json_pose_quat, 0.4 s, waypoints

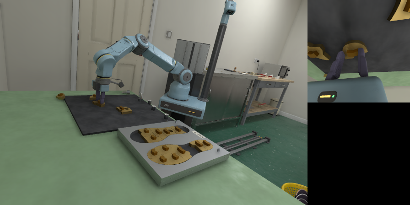R 641 -284 36, 0 0 -100, 49 87 0, 36. Camera 1356 172 336, -92 -25 -31, -31 94 17
{"arm": {"position": [0.641, -0.284, 0.036], "rotation": [0.001, -0.256, -0.967, 0.000], "gripper": 0.036}}

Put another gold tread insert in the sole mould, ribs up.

{"arm": {"position": [0.642, -0.284, 0.035], "gripper": 0.000}}
